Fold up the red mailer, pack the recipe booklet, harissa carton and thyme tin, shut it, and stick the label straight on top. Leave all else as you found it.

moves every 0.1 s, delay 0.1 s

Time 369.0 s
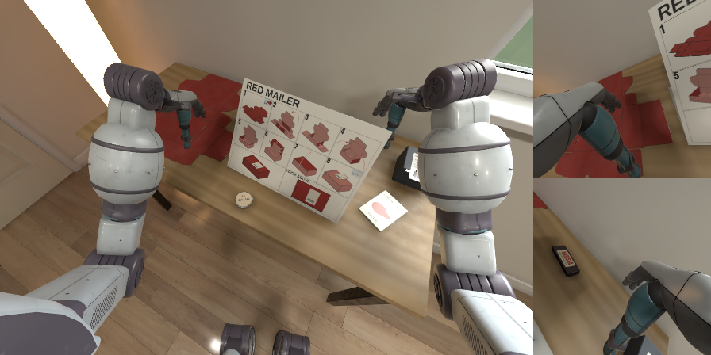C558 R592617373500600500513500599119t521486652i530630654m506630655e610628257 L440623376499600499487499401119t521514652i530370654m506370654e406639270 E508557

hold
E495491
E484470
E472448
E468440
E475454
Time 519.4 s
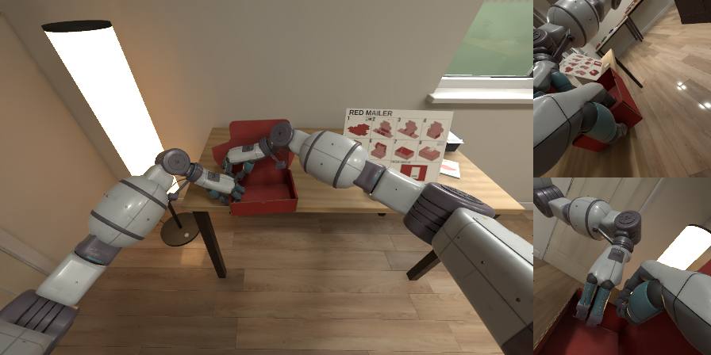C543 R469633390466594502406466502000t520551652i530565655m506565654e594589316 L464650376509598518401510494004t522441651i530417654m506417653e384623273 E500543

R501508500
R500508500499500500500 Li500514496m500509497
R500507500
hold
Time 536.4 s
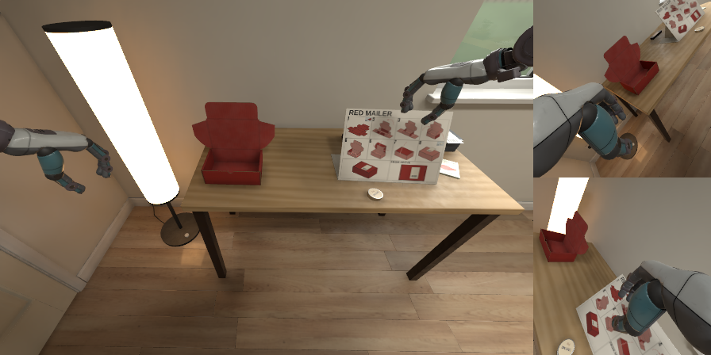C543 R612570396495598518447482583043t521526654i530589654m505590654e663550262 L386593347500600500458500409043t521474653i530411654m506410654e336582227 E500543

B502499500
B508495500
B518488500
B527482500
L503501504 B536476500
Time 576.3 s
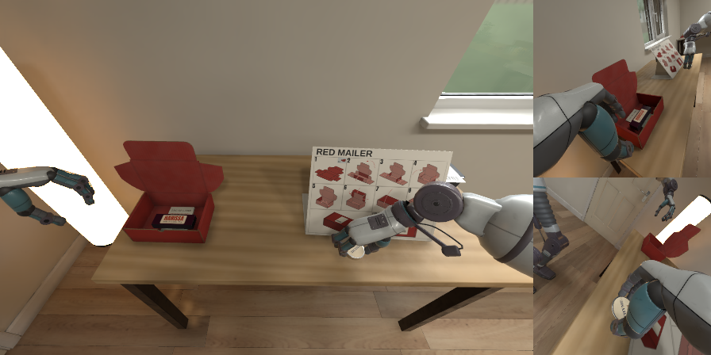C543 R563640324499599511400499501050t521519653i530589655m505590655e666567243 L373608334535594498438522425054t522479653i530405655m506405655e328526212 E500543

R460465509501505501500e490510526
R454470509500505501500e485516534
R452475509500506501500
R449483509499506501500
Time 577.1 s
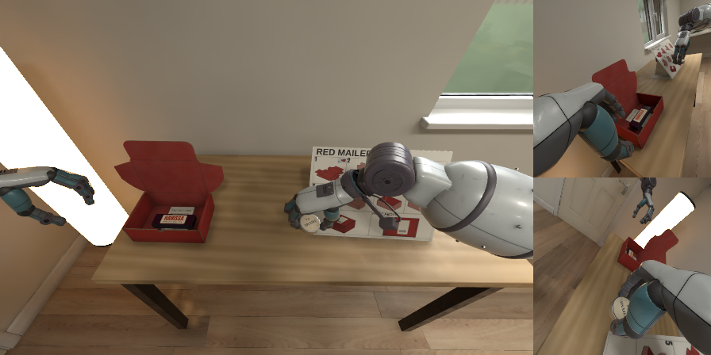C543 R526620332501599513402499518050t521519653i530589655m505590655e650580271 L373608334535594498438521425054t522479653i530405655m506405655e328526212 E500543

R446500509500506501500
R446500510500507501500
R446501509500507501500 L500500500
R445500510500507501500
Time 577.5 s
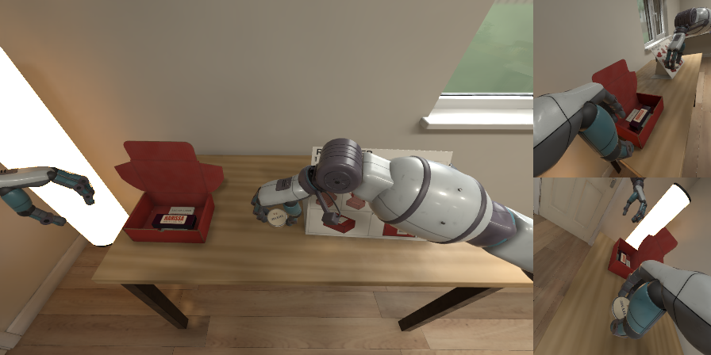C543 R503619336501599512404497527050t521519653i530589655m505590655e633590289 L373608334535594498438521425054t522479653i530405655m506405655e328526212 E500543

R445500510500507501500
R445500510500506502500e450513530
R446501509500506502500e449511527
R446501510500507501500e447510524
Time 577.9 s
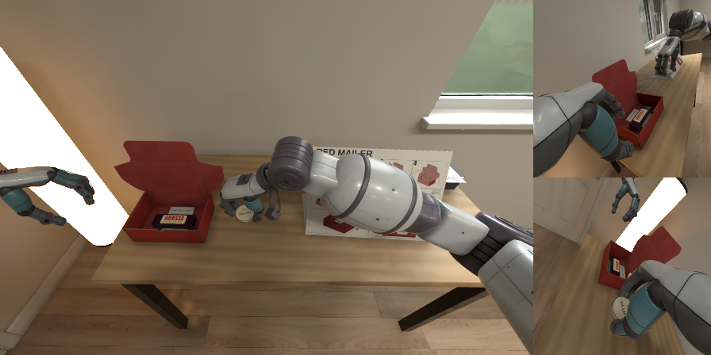C543 R480619340500599510407497537050t521519653i530589655m505590655e612596302 L373608334535594498438521425054t522479653i530405655m506405655e328526212 E500543

R446501510500507501500e446509521
R446501510501507501500e446507518
R446503509500506501500
R447503509500506501500
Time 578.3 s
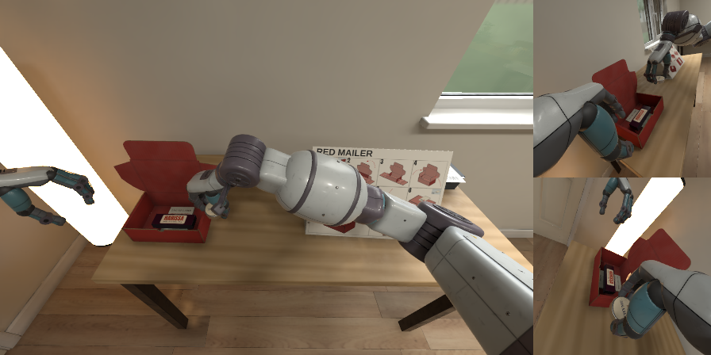C543 R458619344500600510411496546050t521519653i530589655m505590655e589600312 L373608334535594498438521425054t522479653i530405655m506405655e328526212 E500543

R448506510500506501500
R449509510501507501500
R449513510500506501500e451504504
R450516509500506501500e453503502
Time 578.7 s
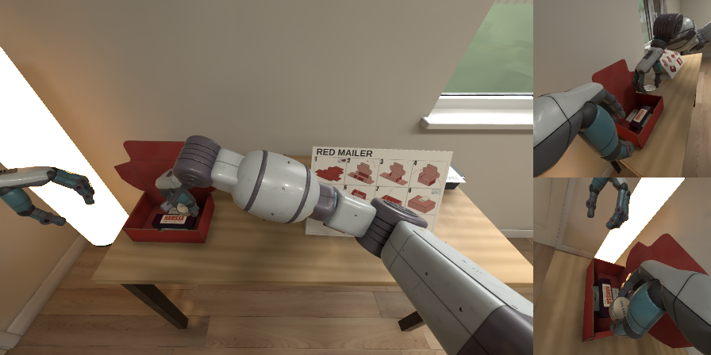C543 R435621348500600509416496554050t521519653i530589655m505590655e566602316 L373608334535594498438521425054t522479653i530405655m506405655e328526212 E500543

R455515509500506501500
R472511505
R490505502501501501500
hold
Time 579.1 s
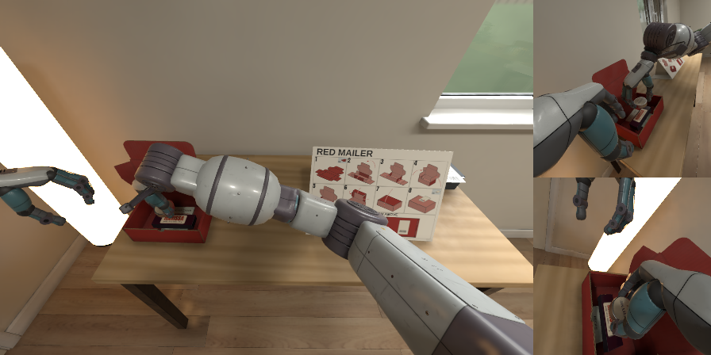C543 R418626351501600508420496560050t521519653i530589655m505590655e549602316 L373608334535594498438522425054t522479653i530405655m506405655e328526212 E500543

hold
hold
hold
R501515504499500500500
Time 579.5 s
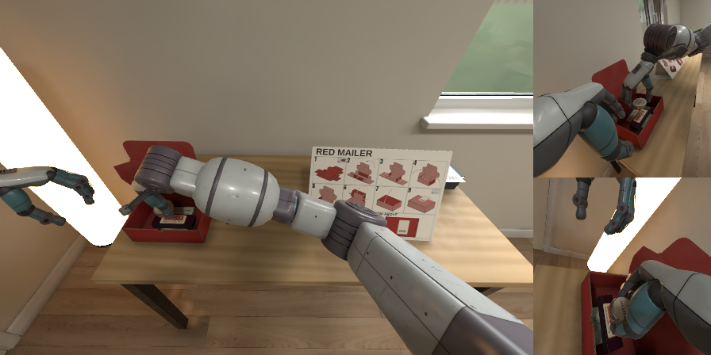C543 R417627351500600509420494560050t521519653i530589655m505590655e549603316 L373607334535594498438522425054t522479653i530405655m506405655e328526212 E500543

R503528507497501500500
R504535509496501500500
R502531509497500500500
R501527507497500500500
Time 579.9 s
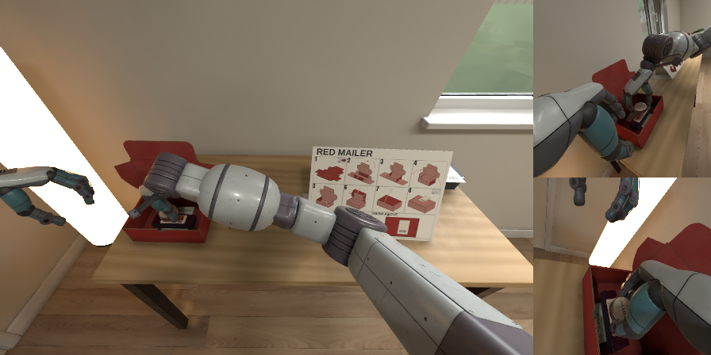C543 R418636353500600505421497561050t521519653i530589655m505590655e550607314 L373608334535594498438522425054t522479653i530405655m506405655e328526212 E500543

R500520505e501504497
R500510503
R501503501
R501501500
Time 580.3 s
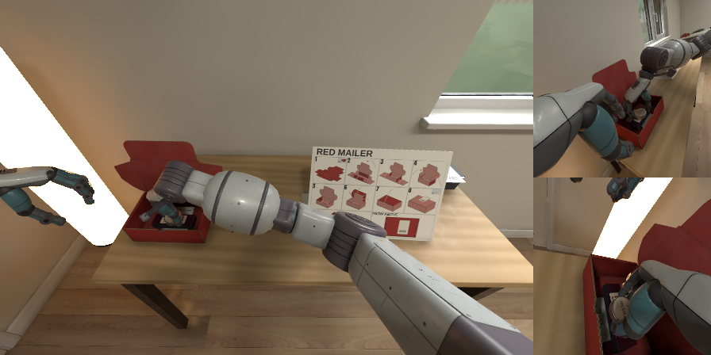C543 R418644355500600502421498561050t521519653i530589655m505590655e550609312 L373608334535594498438522425054t522479653i530405655m506405655e328526212 E500543

hold
Rt501512498i500493498m501495498
Rt500504500i500498500m500498500
Rt500499500i500501500m500501500
hold
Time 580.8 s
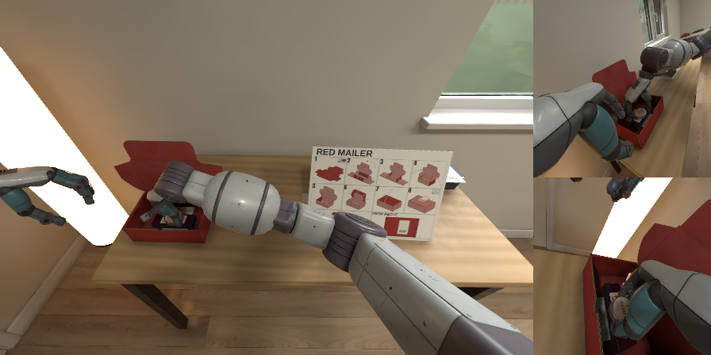C543 R418644355500600502421498561051t521519653i530590655m505590655e550609312 L373608334535594498438522425054t522479653i530405655m506405655e328526212 E500543

Rt500499500i500501500m500501500
Ri500501500m500501500
Rt500497500i500503500m500503500
Rt500494500i500509500m500509500
Ri500511500
Ri500509499m501504499
Rt500501500i500506499
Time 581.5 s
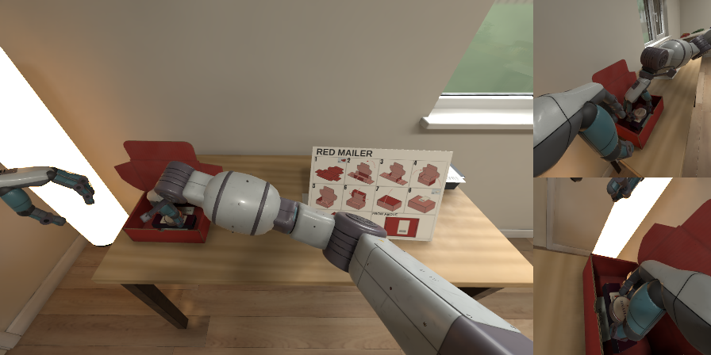C543 R419644355500600503421498561066t521513653i530598655m505599655e550609312 L373608334535594498438522425054t522479653i530405655m506405655e328526212 E500543

Rt500503500i500500499
R500498500t500504500i500497500
R500487497501500500500t500504500i500496501
R501474493502499500500
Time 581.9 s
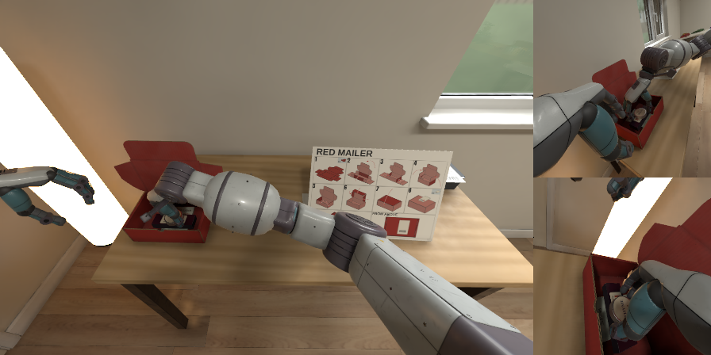C543 R419644355500600502421498561066t521514653i530602654m506599654e550609312 L373608334535594498438522425054t522479653i530405655m506405655e328526212 E500543

R506463491504497500500
R515460491504494499500
R529464494503490499500e530481511
R540471497502486499500e543480510
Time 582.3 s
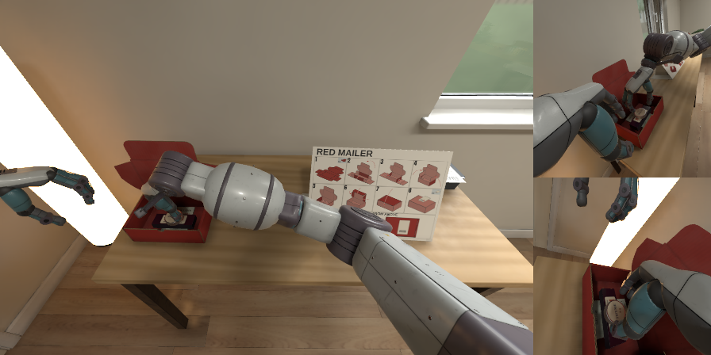C543 R421631352500600507418495558062t521517653i530599655m506599654e553605315 L373608334535594498438522425054t522479653i530405655m506405655e328526212 E500543

R547475500502484498500
R548476500502483498500
R547475499501483498500
R547475499501483498500
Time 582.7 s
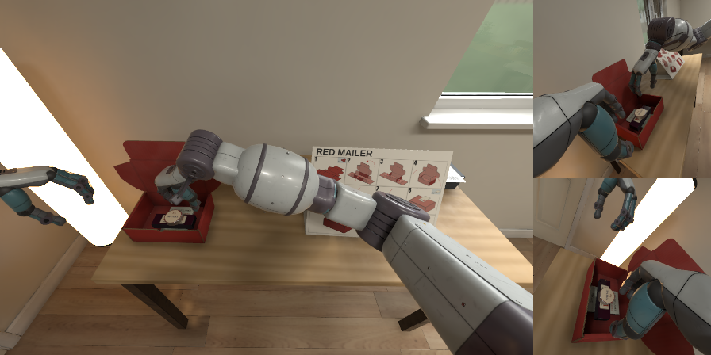C543 R439620352500599512408495539062t521517653i530599655m506599654e572597318 L373608334535594498438522425054t522479653i530405655m506405655e328526212 E500543

R547475499501483498500
R544477500501484498500
R529485500500490499500
hold
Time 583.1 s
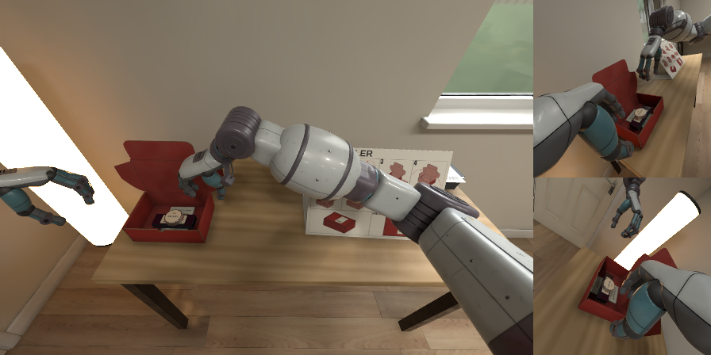C543 R458609351499599515401496515062t521517653i530599655m506599654e590590317 L373608334535594498438522425054t522479653i530405655m506405655e328526212 E500543

R500501500499499499500
hold
hold
hold
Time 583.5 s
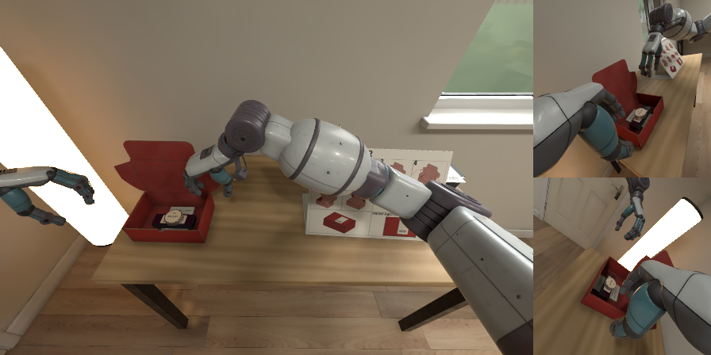C543 R461608351499599515401497512062t521517653i530599655m506599654e592589317 L373608334535594498438522425054t522479653i530405655m506405655e328526212 E500543

B499502500
B498505500
B496509500
B495513500
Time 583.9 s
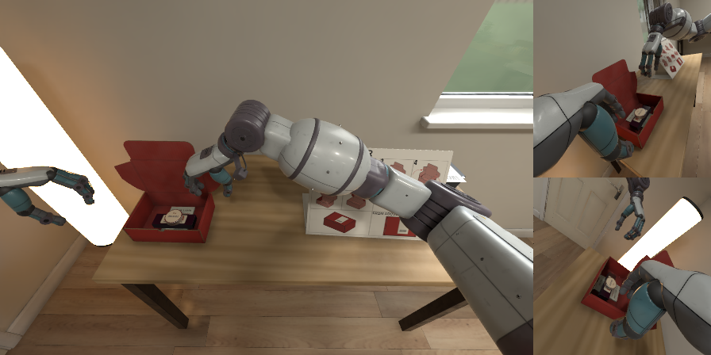C543 R461608351499599514401497512062t521517653i530599655m506599654e591589317 L373607334535594498438521425054t522479653i530405655m506405655e327526212 E500543

B493517500
B492521500
B491524500
B490526500
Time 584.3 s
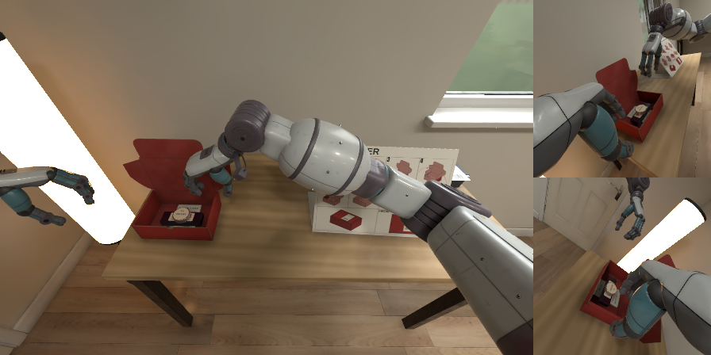C543 R461608351499599514401497512062t521517653i530599655m506599654e591589317 L373607334535594498438522425054t522479653i530405655m506405655e328526212 E500543

B488529500
B487532500
B486534500
B485536501
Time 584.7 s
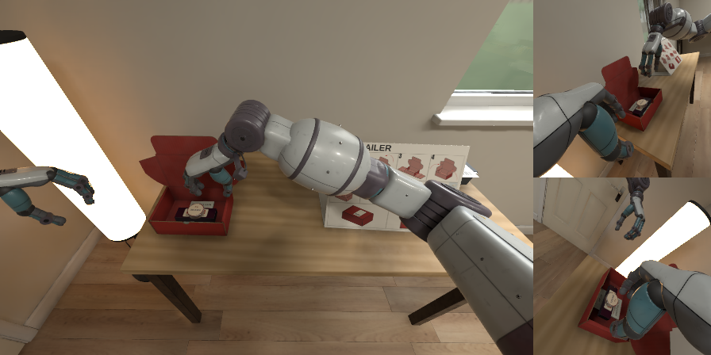C543 R461608351499599514401497512062t521517653i530599655m506599654e591589317 L373607334535594498438522425054t522479653i530405655m506405655e328526212 E500543

B485538501
B485539500
B484540500
B484540500
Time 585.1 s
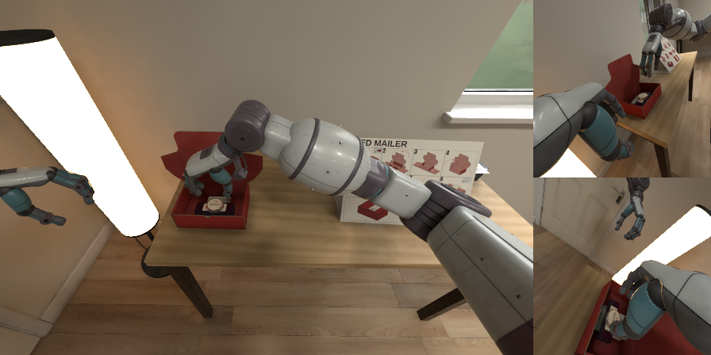C543 R461608351499599514401497512062t521517653i530599655m506599654e592589317 L373608334535594498438522425054t522479653i530405655m506405655e328526212 E500543

B484541500
B484540500
B484540500
B484538500
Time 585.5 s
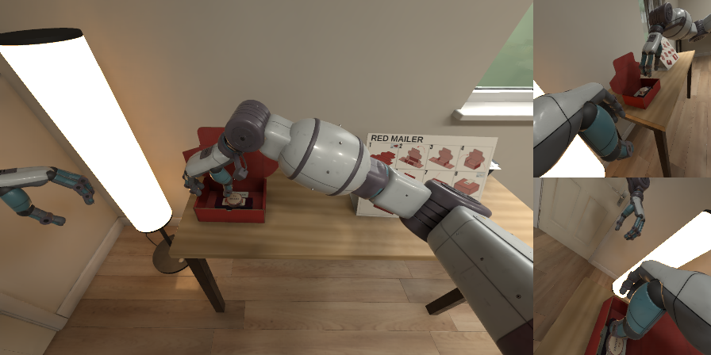C543 R461608351499599514401497512062t521517653i530599655m506599654e592589317 L373608334535594498438522425054t522479653i530405655m506405655e328526212 E500543

B485537500
B486535501
B487534501
B488531500
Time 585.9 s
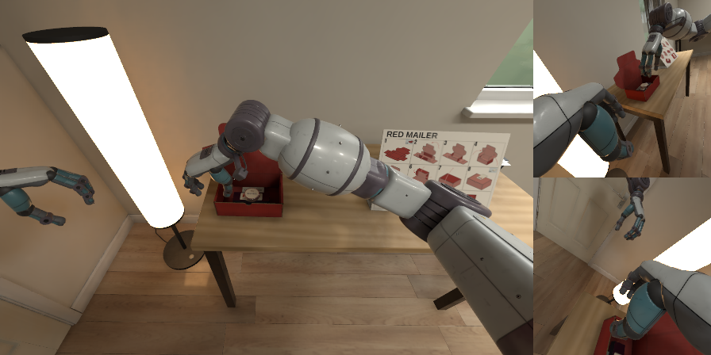C543 R461608351499599514401497512062t521517653i530599655m506599654e592589317 L373608334535594498438522425054t522479653i530405655m506405655e328526212 E500543

B489528500
B490525500
B491522500
B492519500
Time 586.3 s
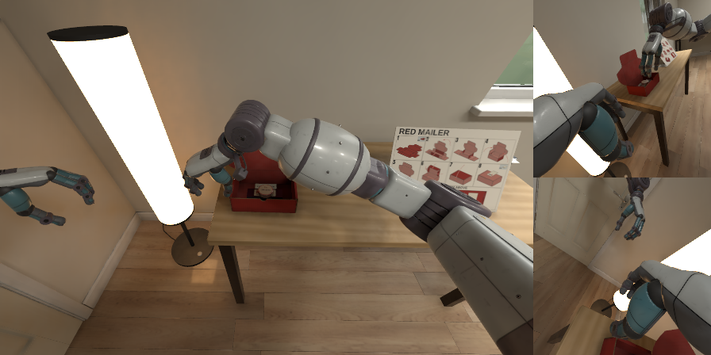C543 R461608351499599514401497512062t521517653i530599655m506599654e592589317 L373608334535594498438522425054t522479653i530405655m506405655e328526212 E500543

B493515500
B495512500
B497508500
hold
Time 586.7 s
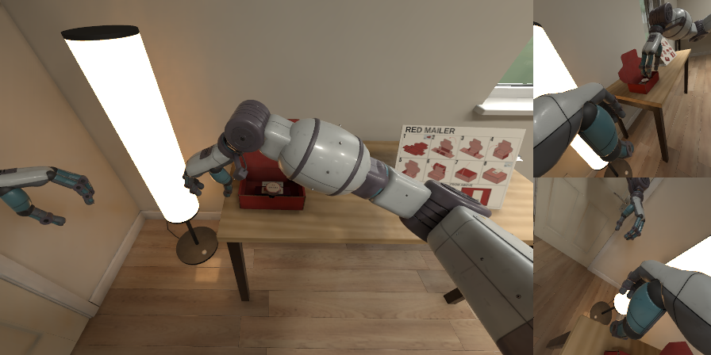C543 R461608351499599514401497512062t521517653i530599655m506599654e592589317 L373608334535594498438522425054t522479653i530405655m506405655e329526212 E500543

hold
hold
hold
hold
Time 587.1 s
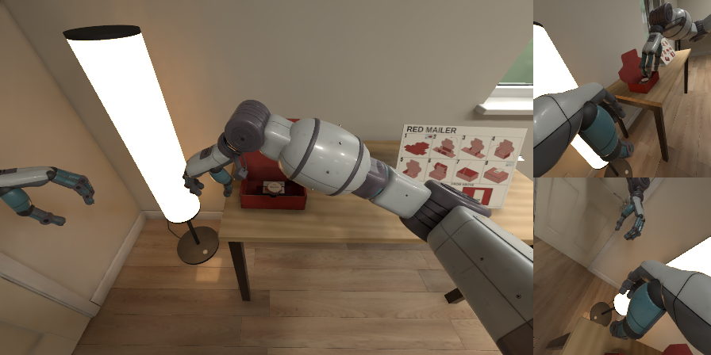C543 R461608351499599514401497512062t521517653i530599655m506599654e592589317 L373608334535594498438522425054t522479653i530405655m506405655e328526212 E500543

hold
R521496508501493499500t500502500i500497500m500498500 L515498508503507502500t499498501i500504500m500503500
R543493516503487499500t500505500i500494500m500494500 L531495517506514503500t499495501i500506500m500505500
R556491522503484499500t500508500i500491500m500491500 L541494522507517504500t500495500i500506500m500505500
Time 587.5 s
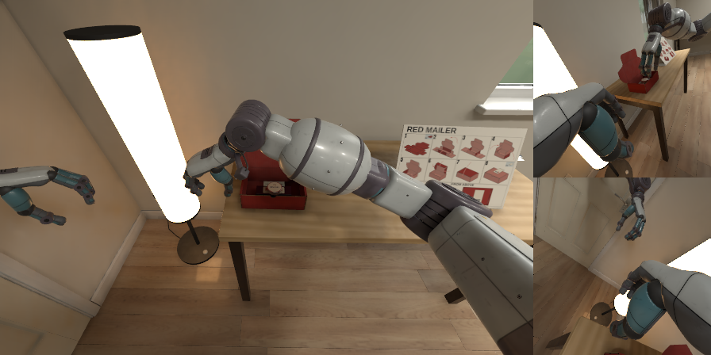C543 R464608352499599515400498508061t521517653i530599655m506599654e594588317 L375607335534594499435522427053t522479653i530406655m506406655e328528214 E500543

R556491522503483499500t500510500i500494500m500490500 L541494522507517505500t500495500i500505500m500505500
R554490521503483498500t500504500i500494500m500495500 L539494521507517504500t500499500i500502500m500501500
R553490520503483498500t500503500i500495500m500496500 L537495521507517504500t500496499i500504499m500501499
R553491520503483498500t500499500i500498500m499500500 L537495521507517504500t500499500i500501500m500502500
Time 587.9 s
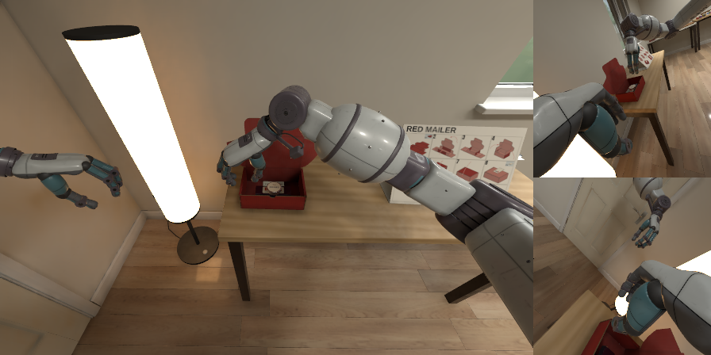C543 R486604361496598520401499484042t521526653i530590655m506588654e608583311 L391605344528596501418524448041t521474654i530413655m506412655e328545225 E500543

R554491521503484498500t500504499i500497499m500498500 L539495521507517504500i500501500m500501500
R555491522503484498500t500501500i500499500m500499500e520485492 L540494521507517504500t500497500i500502500m500501500
R555491522503484498500t500501500i500499500m501500500e517484494 L539494521507518504500t500499500i500500499m500501500
R552491524503484498500t500505499i500496499m500499499e512486497 L539494520507518504500t500498500i500499500
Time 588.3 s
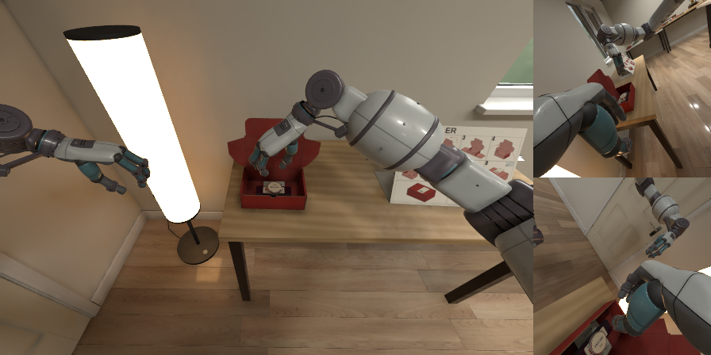C543 R508600370493597523408502462037t522528653i530586654m506587654e618579307 L407603353523597504407523472038t521472653i530414655m506413654e333563242 E500543

R549492527503485498500t500502500i500501500m499500500e506487501 L538495520506517504500e522521547
R545493533502486497500i500501500 L538495521507517504500
R542493538502487497500m500500501 L538495521507517504500
R535494543502489498500 L538496520507517505500
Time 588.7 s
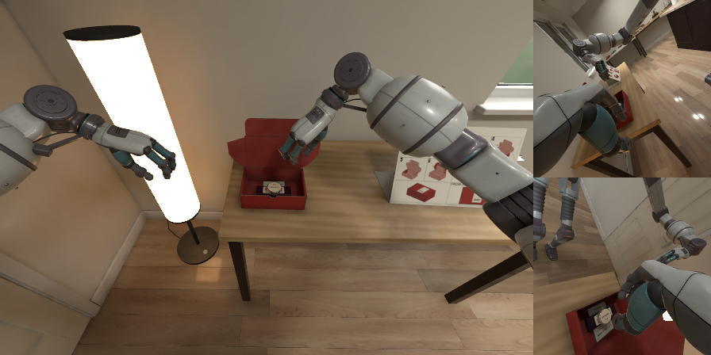C543 R528597381489596526418506443035t522530653i530586654m505586654e622574307 L422601362519598509402519499036t522470653i530413655m506414654e342573262 E500543

R529495546502492498500 L538495520507517505500
R524495548502493498500 L538494521507517504500
R521496546502494498500e474479522 L538495522507517504500e532501543
R513497530502496499500 L537495525507516504500
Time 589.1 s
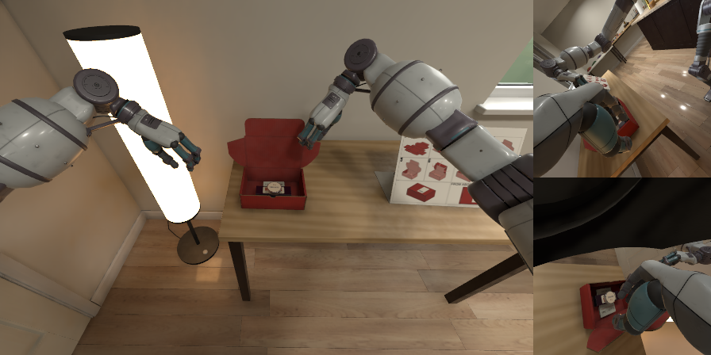C543 R541594399487596526427508432036t521530653i530586654m506586655e614568314 L438599371516598514404512525036t522470653i530413655m506414654e355578281 E500543

R505499512 L537494529507516504500
R500500501501500499500 L536494533507516504500
L534494538507515504500
L530496542506513503500
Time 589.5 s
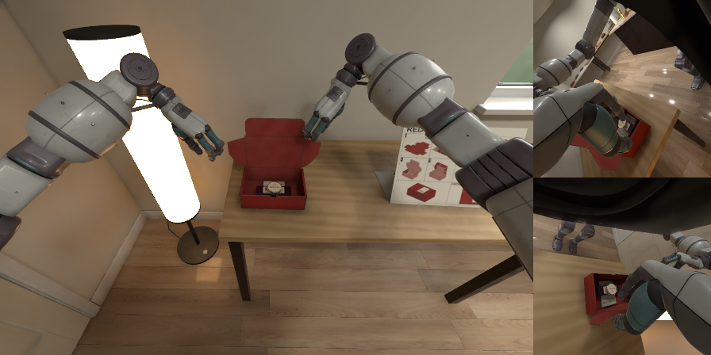C543 R544594407486595527430510429036t521530653i530586654m506586655e609564317 L454596383515597520412504548036t522470653i530413655m506414654e371577299 E500543

R500500501 L526497544505511503500e545483537
L524497546505510503500e546479535
L522496543505509503500e545478531
L514498527504506502500
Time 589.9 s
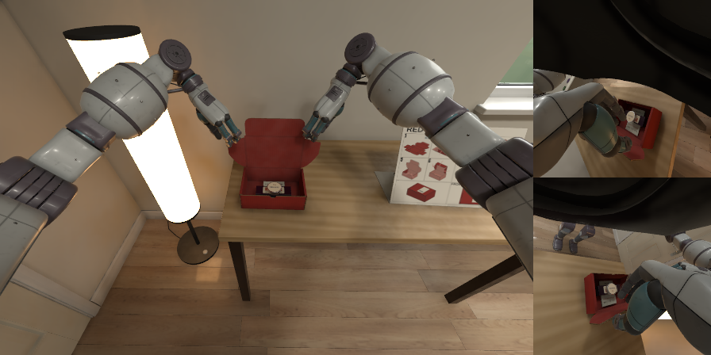C543 R544594407487595527430510430036t521530653i530586654m506586655e609564317 L465595401515596524423497563036t522470653i530413655m506414654e391570315 E500543

hold
hold
hold
hold
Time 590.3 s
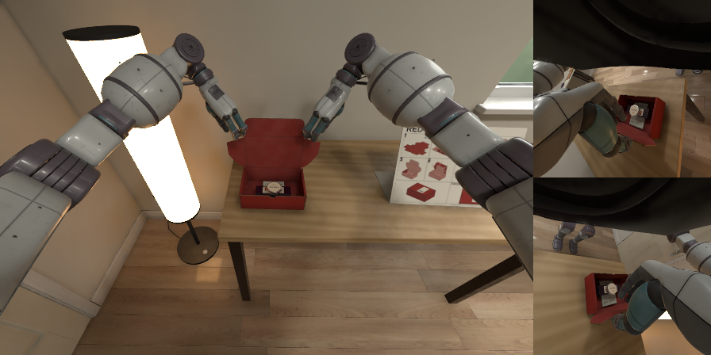C543 R544594407487595527430510430036t521530653i530586654m506586655e609564317 L469594408515595526426493567036t522470653i530413655m506414654e398567320 E500543

hold
R502501501 L501501501
R502501501 L501501501
R501500500
